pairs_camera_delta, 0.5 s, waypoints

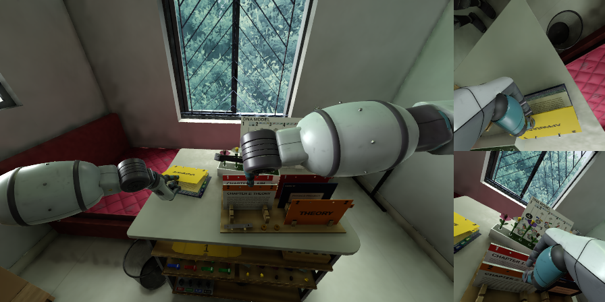R 92 105 562, 3 79 62, 29 -60 75, 2, tips 21 42 154, 24 74 155, 9 54 93. L -237 138 715, 22 -24 95, -25 -95 -18, 0, tips 21 -48 152, 25 -64 155, 9 -56 78. Base. Head 0 32. Camera 573, 0 -85 -53

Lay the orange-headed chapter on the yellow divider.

R: position x=-1 y=+5 z=+5 grip=+1 thumb thumb_x=+0 thumb_y=+0 thumb_z=+0 index index_x=-1 index_y=+0 index_z=+1 middle middle_x=+0 middle_y=+0 middle_z=+0 | L: position x=+0 y=+5 z=+3 thumb thumb_x=+12 thumb_y=-22 thumb_z=-9 index index_x=+4 index_y=+19 index_z=-8 middle middle_x=+0 middle_y=+0 middle_z=+0 | head pan=-0.1 tilt=+0.2
